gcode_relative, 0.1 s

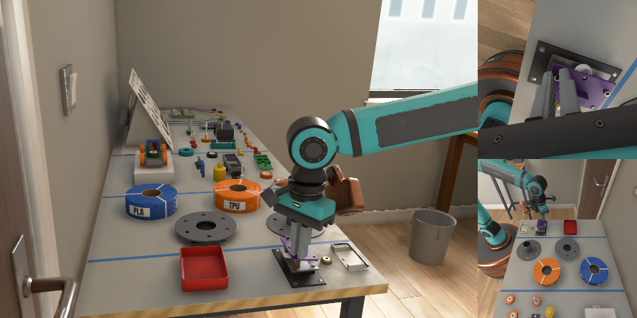R 611 -84 61, 1 0 -100, 63 -78 1, 7. Base. Camera 818 615 494, -11 -94 -32, -99 10 4

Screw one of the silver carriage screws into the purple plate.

G91 G1 X0.3 Y-0.3 Z-0.1 A0.0 B0.1 C-7.6 S0.0
